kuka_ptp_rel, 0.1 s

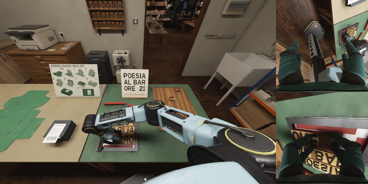R joints 59 -1 -89 73 63 -103 10, 373 9 38, -15 -32 -93, 39 85 -36, 46, tips 18 -31 131, 19 31 131, -19 31 131, -19 -31 131. L joints 95 119 -71 117 -57 109 -35, 245 434 349, 0 -39 -92, 72 -64 27, 112, tips 19 66 131, 19 -66 131, -19 -66 131, -19 66 131. Torso joints 800. Base. Camera 127 -31 654, 65 -30 -70, -42 -91 0

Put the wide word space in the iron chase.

R: PTP_REL {A1 0.17, A2 -0.18, A3 0.25, A4 -0.03, A5 0.01, A6 0.13, A7 -0.04}
R: GRIP(45.7)
